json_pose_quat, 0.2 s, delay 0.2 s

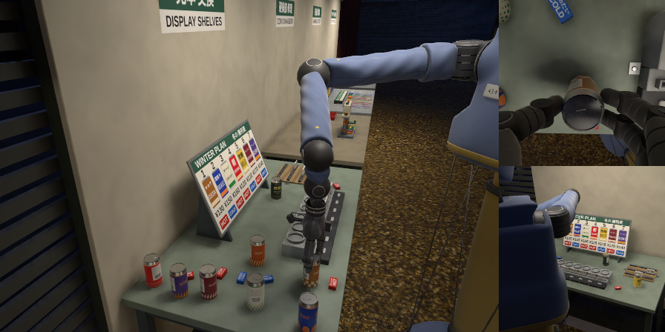R 787 -64 93, 1 0 -100, -68 -73 0, 44, tips 0 -34 177, 15 32 178, -15 33 178. Base. Camera 1285 725 797, -32 -87 -38, -94 35 -1
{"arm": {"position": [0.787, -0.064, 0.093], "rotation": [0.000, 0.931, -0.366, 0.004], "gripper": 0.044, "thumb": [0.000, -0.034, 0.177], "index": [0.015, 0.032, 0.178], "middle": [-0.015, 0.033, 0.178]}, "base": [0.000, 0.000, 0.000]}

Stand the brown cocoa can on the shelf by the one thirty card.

{"arm": {"position": [0.784, -0.080, 0.120], "rotation": [0.000, 0.904, -0.428, 0.003], "gripper": 0.027, "thumb": [0.000, -0.024, 0.174], "index": [0.015, 0.024, 0.176], "middle": [-0.015, 0.023, 0.176]}, "base": [0.000, 0.000, -0.001]}
